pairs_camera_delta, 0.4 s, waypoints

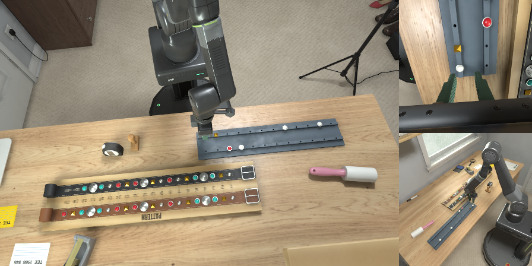R 19 -3 935, 4 43 90, 9 90 -43, 32. Base. Camera 928, -5 -43 -90

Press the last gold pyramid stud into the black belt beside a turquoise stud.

position x=+45 y=-3 z=+35 rotation rx=+0.2 ry=+0.3 rz=-0.2 | base forward=+0 left=+0 turn_left=+0.0
